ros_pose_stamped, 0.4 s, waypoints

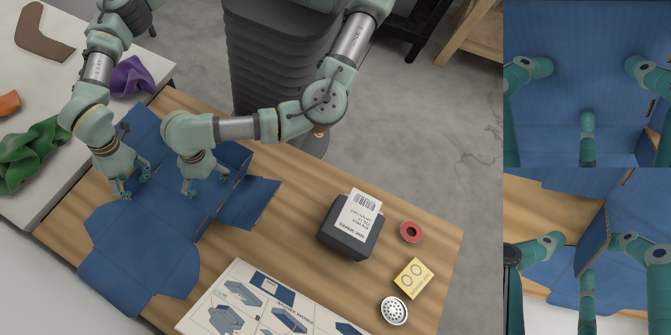R 692 -113 55, 14 7 -99, 4 100 8, 46, tips 0 -33 147, 25 14 147, -27 16 147. L 577 32 16, 0 0 -100, -48 88 0, 79, tips 0 50 146, 40 -23 145, -40 -23 145. Base. Camera 765 308 731, -36 -23 -90, -51 86 -1
right_pose: {position: {x: 0.6917, y: -0.1126, z: 0.0548}, orientation: {x: 0.022, y: 0.997, z: 0.037, w: 0.071}}
right_gripper: {position: 0.0457}
right_thumb: {thumb_x: 0.0000, thumb_y: -0.0333, thumb_z: 0.1470}
right_index: {index_x: 0.0246, index_y: 0.0139, index_z: 0.1468}
right_middle: {middle_x: -0.0267, middle_y: 0.0157, middle_z: 0.1469}
left_pose: {position: {x: 0.5767, y: 0.0316, z: 0.0160}, orientation: {x: -0.245, y: 0.970, z: 0.000, w: 0.002}}
left_gripper: {position: 0.0792}
left_thumb: {thumb_x: 0.0000, thumb_y: 0.0502, thumb_z: 0.1459}
left_index: {index_x: 0.0402, index_y: -0.0227, index_z: 0.1448}
left_middle: {middle_x: -0.0405, middle_y: -0.0226, middle_z: 0.1451}
base: {forward: 0.0000, left: 0.0000, turn_left: 0.000}

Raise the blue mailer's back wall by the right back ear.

right_pose: {position: {x: 0.6929, y: -0.1127, z: 0.0536}, orientation: {x: 0.022, y: 0.997, z: 0.037, w: 0.070}}
right_gripper: {position: 0.0288}
right_thumb: {thumb_x: 0.0000, thumb_y: -0.0237, thumb_z: 0.1470}
right_index: {index_x: 0.0168, index_y: 0.0093, index_z: 0.1469}
right_middle: {middle_x: -0.0189, middle_y: 0.0111, middle_z: 0.1469}
left_pose: {position: {x: 0.5745, y: 0.0336, z: -0.0026}, orientation: {x: -0.244, y: 0.970, z: 0.000, w: -0.002}}
left_gripper: {position: 0.0818}
left_thumb: {thumb_x: 0.0000, thumb_y: 0.0486, thumb_z: 0.1465}
left_index: {index_x: 0.0412, index_y: -0.0236, index_z: 0.1465}
left_middle: {middle_x: -0.0422, middle_y: -0.0247, middle_z: 0.1464}
